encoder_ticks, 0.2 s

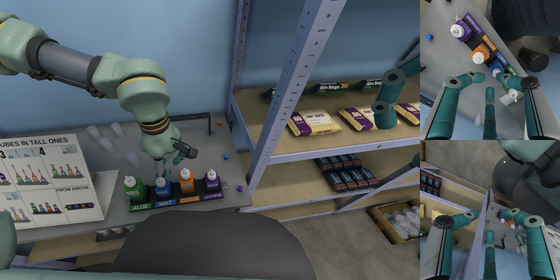R joints -29 130 89 124 -79 130 119, 229 -221 1314, 0 0 -100, -8 100 0, 45, tips 0 -31 147, 26 15 146, -26 15 146. L joints 116 33 -110 133 -102 86 -111, 347 125 1054, 0 1 -100, -100 0 0, 24, tips 0 20 145, 16 -9 145, -18 -10 145. Torso joints 413. Base. Camera 103 2 1445, 65 2 -76, 4 -100 0
1713,3527,3061,3459,1150,3532,3404,45,0,-31,147,26,15,146,-26,15,146,3369,2425,801,3565,886,3027,790,24,0,20,145,16,-9,145,-18,-10,145,413,0,0,2048

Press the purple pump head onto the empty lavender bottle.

1714,3526,3062,3460,1151,3532,3404,45,0,-31,147,26,16,147,-26,16,147,3319,2269,830,3480,879,3003,796,17,0,20,145,15,-8,144,-16,-9,144,413,0,0,2048
